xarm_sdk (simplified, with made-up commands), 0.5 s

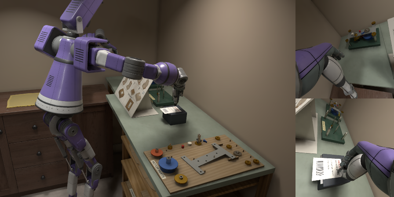R 354 -526 148, 3 2 -100, 89 46 3, 7, tips 15 36 124, 24 59 125, 6 57 125, -10 43 55. L 496 175 245, 0 0 -100, -100 0 0, 96, tips 15 12 123, 21 -106 124, 4 -106 125, -13 -107 122. Base. Camera -791 -1219 725, 72 57 -39, 63 -77 4
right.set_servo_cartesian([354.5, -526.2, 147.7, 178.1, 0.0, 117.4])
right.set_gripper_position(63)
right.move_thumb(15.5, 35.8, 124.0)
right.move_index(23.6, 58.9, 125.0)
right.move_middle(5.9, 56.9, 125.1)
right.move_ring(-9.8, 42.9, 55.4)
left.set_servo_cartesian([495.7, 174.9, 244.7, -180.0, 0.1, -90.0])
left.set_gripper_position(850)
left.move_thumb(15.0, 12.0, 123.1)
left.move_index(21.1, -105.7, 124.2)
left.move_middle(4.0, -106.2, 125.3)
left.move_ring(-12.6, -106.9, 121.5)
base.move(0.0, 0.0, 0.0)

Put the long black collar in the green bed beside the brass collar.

right.set_servo_cartesian([452.0, -467.1, 157.3, 177.8, 0.0, 131.8])
right.set_gripper_position(0)
right.move_thumb(15.0, 45.8, 121.0)
right.move_index(22.6, 53.8, 123.4)
right.move_middle(5.9, 52.6, 123.0)
right.move_ring(-9.8, 43.0, 55.4)
left.set_servo_cartesian([495.6, 174.9, 244.6, -180.0, 0.0, -90.0])
base.move(0.1, -0.1, 0.0)
